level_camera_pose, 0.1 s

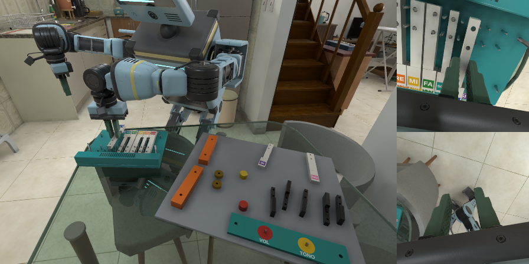R -547 343 816, 0 100 1, -61 0 79, 32. L -290 416 605, 1 100 0, -100 1 0, 11. Base. Camera 479, 1 55 83, 100 -2 0
R363586454500600501439500579032 L428604401501600500400501500011 B500500500

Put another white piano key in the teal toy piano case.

L428605401499600500400499499007
